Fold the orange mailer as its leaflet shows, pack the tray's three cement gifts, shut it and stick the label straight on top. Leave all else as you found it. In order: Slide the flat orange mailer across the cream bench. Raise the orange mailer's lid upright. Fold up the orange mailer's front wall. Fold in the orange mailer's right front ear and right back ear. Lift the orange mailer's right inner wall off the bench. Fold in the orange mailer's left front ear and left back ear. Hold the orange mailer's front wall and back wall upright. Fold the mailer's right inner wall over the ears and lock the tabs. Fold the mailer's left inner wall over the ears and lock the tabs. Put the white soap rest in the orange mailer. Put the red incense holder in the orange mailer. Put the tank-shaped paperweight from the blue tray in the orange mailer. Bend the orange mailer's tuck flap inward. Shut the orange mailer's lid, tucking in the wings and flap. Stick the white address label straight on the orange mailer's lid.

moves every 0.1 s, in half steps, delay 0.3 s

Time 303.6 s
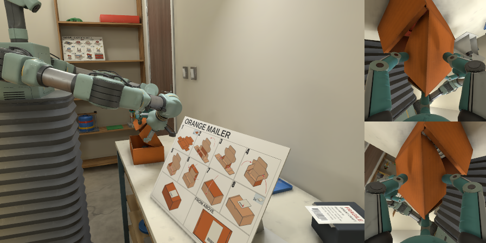C513 R459576535452559565418497443081t500451647i541524646m457525646e440521447 L448575572493560420600503494081t500549646i541477647m457475647e387523637

R489510492485494467500m503498500 L488510500530506479500
R491506492479494468500i500499500m503498501 L489508502535506483500
R491508492477494470500 L489508504537506486500i501500500
R491512492479496468500i501499500m503498501 L487512504533504483500
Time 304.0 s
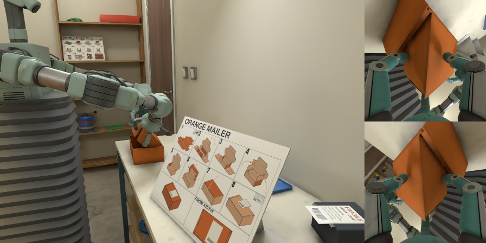C513 R456580534464569563420512441082t500451647i541525647m457525646e439520440 L446579572502569428599488491082t500549646i541476647m457475646e381523642

R489514492485496465500 L486514502530504479500m502502500
R485520490492498462500 L484520501525502474500i501500500
R484524489498500461500 L482522499521500469500
R483526491504500462500t500502500 L480526499518500464500t500498500
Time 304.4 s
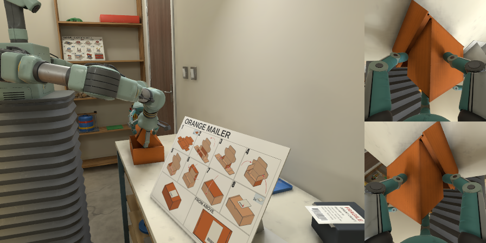C513 R456582532476582553425519437082t500450647i542524647m458525647e440513440 L444582573507582443597481485082t500550646i541476647m457475646e382517643

R481526493506500464500t500503500 L481526495514500466500
R477524494501502472500t500504500 L479522493514498476500t500497500
R476518496493504483500 L479516491514496488500t500496500m502500500
R476508496486508500500i496498499m504497499e510488524 L479506491513492506500t500495500m502500501
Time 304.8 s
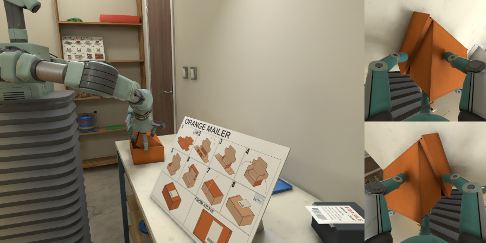C513 R454586531495585552431535436083t500449647i542524647m458524647e439510437 L442586573522585453592466481083t500551646i542476647m457476646e379516646

R480502499479510515500t500508500i492495499m507495499 L481500491511490522500
R482496499474512524500 L483496491509490532500t500495500
R484496499471510528500i495497499 L485496491510490538500t500495500m501501500
R486496500471506528500t500506499i499500500m501496499 L487496492510494538500t500495500m499500499
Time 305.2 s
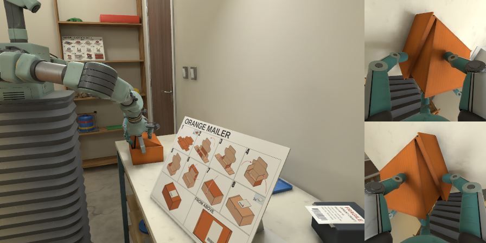C513 R451589530503587549433538437081t500448647i540523646m460524647e439511436 L439589572528587460591462481083t500551647i542476647m459475647e377518647

R488498500469502527500t500504499i501501500m499497499 L491498494512498538500t500495500
R490500500469500527500m500498500 L493500495512500538500t500495500
R492502501469500527500t500502500i502502500m500499500 L495502495512502538500m499500500
R494502501474498524500t500503500i504502500m499501500 L497502495511502534500
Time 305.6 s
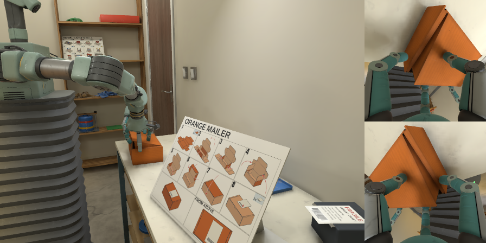C513 R449589530492593535425518436074t500450647i536520646m462523646e442506444 L437588571512593466597482484081t500550647i542476647m459476647e384514642

R496502501479498519500t500501501i506503501m496503501 L499502496510502528500
L498500498
Rm497502500 Lt500499500
Ri501501500 Lt500501500
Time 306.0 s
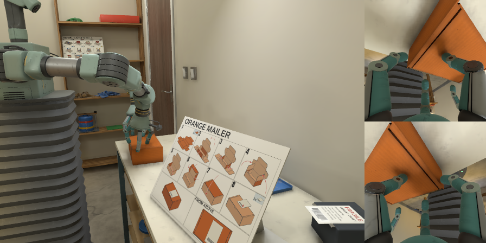C513 R447589529478596519424496435076t500451646i539522646m461522646e444504454 L436589571491596472598504483079t500546647i542476647m458476647e392511635

hold
Lt500501500
hold
R496496499t500509500i493496500m507496500 L496498499t500495500i496502500m504503500
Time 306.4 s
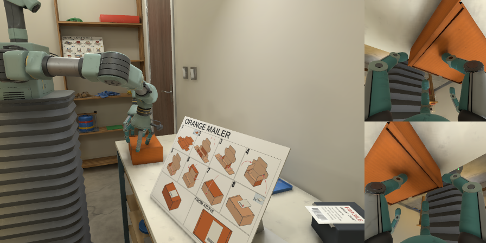C513 R447589529476596516425492435082t500450647i542524647m458525647e445503458 L436589571487596474598509483080t500547647i542476647m458476647e395510632

R496482499t500512500i490494500m510494500 L496488499
R496462499t500512500i489494500m510494500 L496474499i496502500m504502500
R498438502500500502500t500512500i489494500m510494500 L498458498t500495500i496503500m505502500
R500426500501506506500t500513500i489494500m510494500 L498446498t500495500i496503500m505502500
R502422500502514512500t500512500i489494500m510494500 L498442500t500495500i496503500m504502500
R508428499504528523500t500504498i494497498m505497498 L497438504t500495500i495502500m504503500
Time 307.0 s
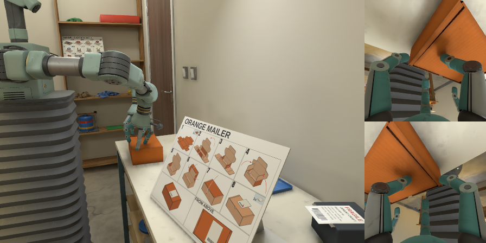C513 R447587529475596515425491435063t500461647i534519647m466520647e445502458 L436588571486596474598509483072t500543646i539477647m461478647e395509632

R516432501507544534500t500513495i483490493m517490493 L497436506500498500500t500495500i495502500m504503500
R520436501509556544500t500502499i497498499m502499499 L498434512500496500500t500495500i495502500m504503500
R522440502512562551500t500510497i489493495m511494496 L497434516500492500500t500495500i495503500m505502500
R520442501512564553500t500496503i506503504m495503504 L496432522500490498500t500495500i495503500m505502500
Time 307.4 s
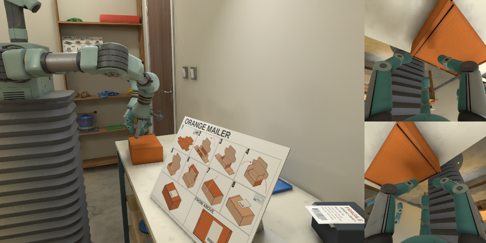C513 R448575530470594518421487440037t500474647i522513647m476514646e445496455 L435579571486596475598509483061t500537647i534480647m466480647e394504634

R520444501512564553500t500503500i496498499m505497499 L494428525500488498500t500495500i496503500m504502500
R518444503512566553500t500495502i507504503m494503503 L495424530500488498500t500495500i495503500m504503500
R518444503512566553500t500496501i505503502 L495422532502488498500t500495500i495503500m504503500e479448515
R518444503512566553500m495503502 L495424530502488498500t500495500i495503500m504503500
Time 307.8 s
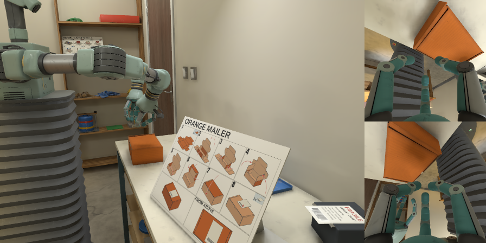C513 R451564531455582536412466468018t500482644i513507643m485509643e444499449 L436568574488596474599509487048t500531646i528483647m472483647e392497636

R518444501512566551500t500498501 L495424530502488498500t500495500i495503500m504502500
R518444501512566551500e480522448 L495424530500488498500t500495500i495503500m505502500
R516444501512564553500e476518445 L495422530501488496500t500495500i495503500m505502500
R516444503512564553500e475512445 L495422532501488496500t500495500i495503500m504503500
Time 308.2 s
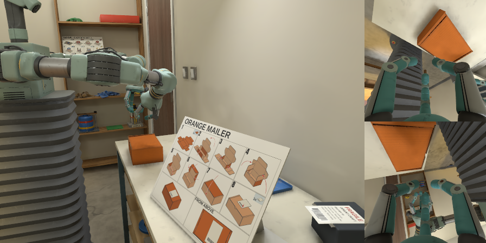C513 R454555532451564559419441498030t500477646i520511646m480511646e441504441 L435556579491596474600508494036t500524646i523487647m476486647e388489640

R513444504512566553500 L495424532500488498500t500495500i495503500m504503500
R513444504512566553500 L495424532500488498500t500495500i495503500m504503500
R513444504514566553500 L495424530502488498500t500495500i495503500m505503500
R513444504514566553500 L494430527502490498500t500495500i495503500m505503500
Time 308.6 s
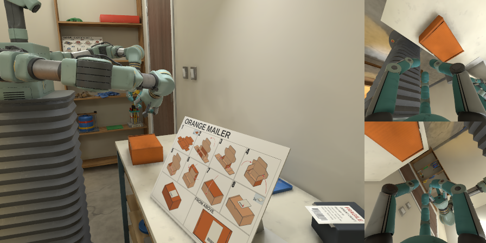C513 R458545533461546580444420519031t500476647i520512647m480512646e437507431 L435543584495596474600506501024t500518646i517490647m481489647e383482643

R513442504512566553500 L496440524500490498500t500495500i495503500m505503500
R513442504512566553500 L495456517t500495500i495503500m505503500
R513440506512566553500 Lt500495500i495503500m505503500
R513442508512566553500 Lt500495500i495503499m505503499
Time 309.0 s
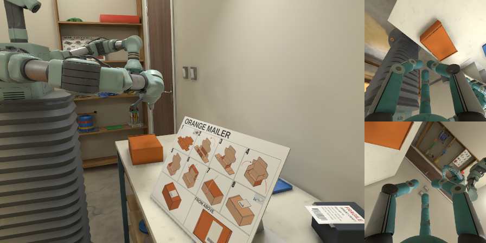C513 R462536534483531593480406528031t500476647i520512647m480512646e432507421 L435531589497597474600505508011t500512647i512493647m486492647e378476645

R515440509512566551500 L498496502m505503500
R513444508513560547500 Lt500498499i496503498m503502499
R511452506510552540500 Lt500495497i493505496m506503497
R508466501507538530500 Li492505496m506503496
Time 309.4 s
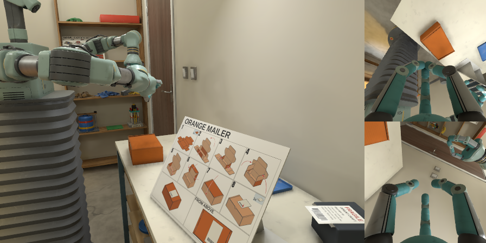C513 R465526535511525596520405522031t500476647i520512647m480512646e429499416 L434525591499597474599504511001t500507647i507495648m491495647e376473645

R504480499503522517500
R502492498501510506500 Lt500495498
hold
hold
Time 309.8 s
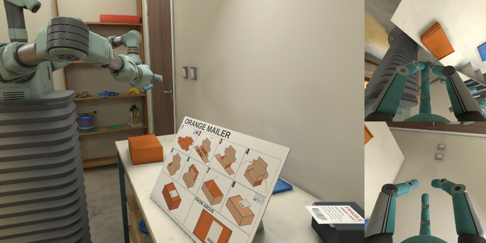C513 R468518536534524591547412506031t500476647i520512647m480512646e429483418 L434525591499597474599504511000t500506647i506496648m493496647e376473645

R496496499 Li494504496
hold
B501497500
Lt500496497 B502492499
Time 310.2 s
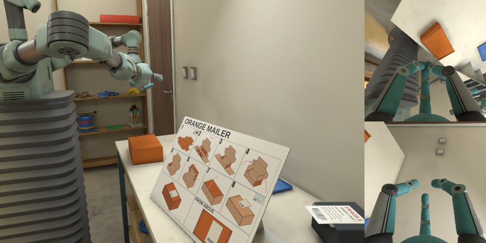C513 R469518536537525589550413503031t500476647i520512647m480512646e428481419 L435525591499597474599504511000t500506647i506496648m493496647e376473645

B503486499
B504481499
L502496490502500500500t500496498i494503497 B506475499
B508469498
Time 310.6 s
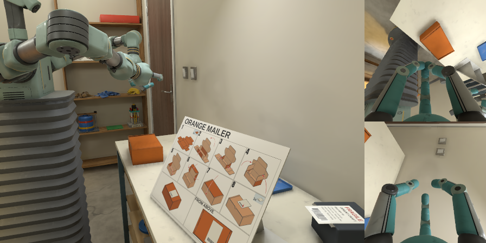C513 R469517535538525589550413504031t500476647i520512647m480512646e429480417 L435526590499596474599504510000t500506647i506496647m493496647e377473644

B509464497
L499498496 B509460497
R498498498 B510456497
Lt500496498 B512451497
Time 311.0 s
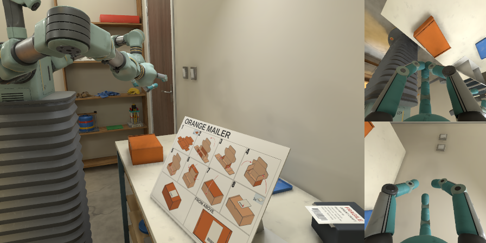C513 R475517523538525589550413503031t500476647i520512647m480512646e434481407 L442525579498597474599504510000t500507647i506496647m493496647e383473634

B513447496
B514443496
B514440496
B515438496
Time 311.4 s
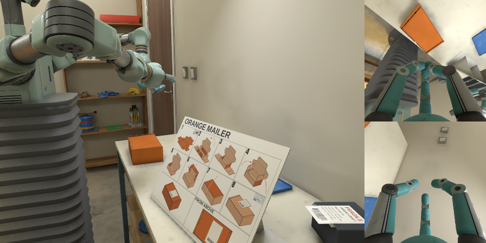C513 R485517505539525589550413503031t500476647i520512647m480512646e442480390 L451525560498597474599504509000t500507647i506496647m493496647e393473617

B515435495
B516433495
Lt500497498 B516432495
Li495503497 B517431496
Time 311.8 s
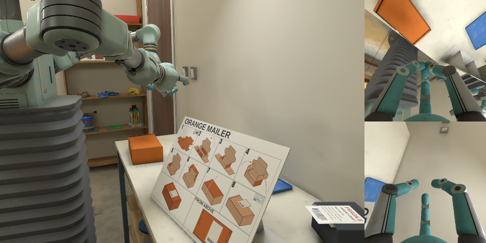C513 R498518479540525588550413502031t500476647i520512647m480512646e453481366 L465525535498597474600504508000t500507647i506496647m493496647e407473593

B517430495
B516430495
Li495502497 B516431495
B516432496
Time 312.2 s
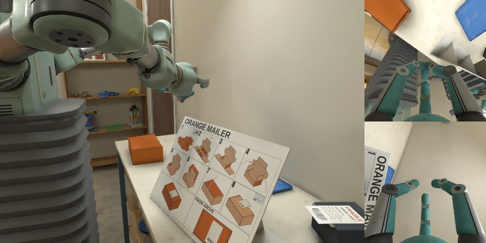C513 R511518450541525588550413501031t500476647i520512647m480512646e465480338 L480525506498597474600504506000t500507647i506496647m493496647e422473566

B516433496
B516435496
B515437495
B514440495
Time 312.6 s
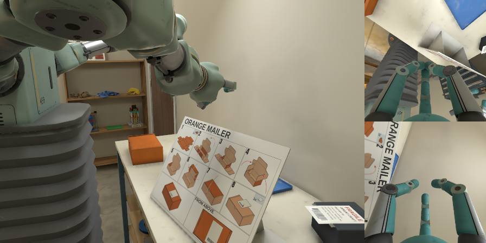C513 R525518420542525587550413501031t500476647i520512647m480512646e477480309 L494525477497597475600504505000t500507646i506496647m493496647e437473538

B513443496
B513447497
B512450497
B511455497
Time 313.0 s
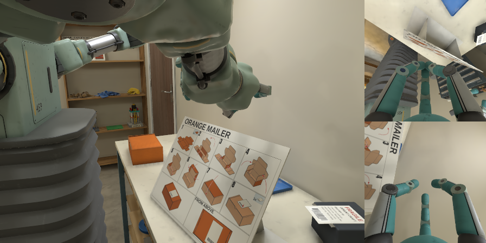C513 R537518393543525587550413500031t500476647i520512647m480512646e488480282 L507525450497597475600504504000t500507646i506496647m493496647e451473511

B510459497
B509464497
B507469498
B506475498
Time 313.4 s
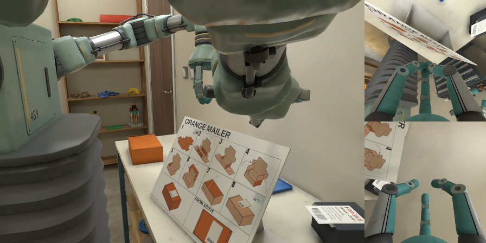C513 R546518372544525586550413499031t500476647i520512647m480512646e496480261 L517525430496597475600504503000t500507646i506496647m493496647e461473491

B505480499
B503486499
B502491500
hold
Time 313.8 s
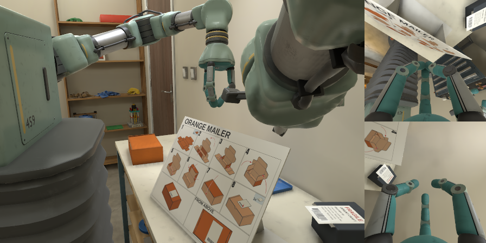C513 R551518359545525586550413499031t500476647i520512647m480512646e501480248 L522525417496597475600504502000t500507646i506496647m493496647e468473478

hold
R498500504
R504518502
R512544501
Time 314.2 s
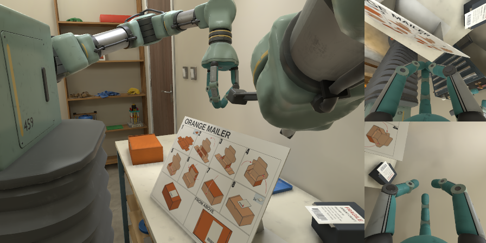C513 R553518357545525586550413499031t500476647i520512647m480512646e503480244 L524525414496597475600504502000t500507646i506496647m493496647e470473474

R522576504500500502500
R530600506
R533616509500500504500
R535620509
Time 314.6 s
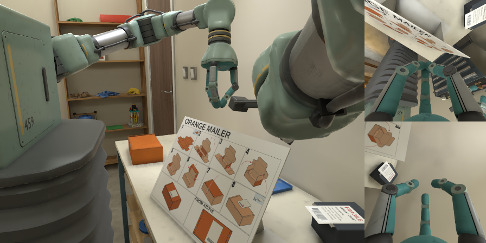C513 R554522358545525586550413499031t500476647i520512647m480512646e504483244 L523525415496597475600504502000t500507646i506496647m493496647e470473474

R533616511
R529610512502502502500
R525606518502502504500
R524602522
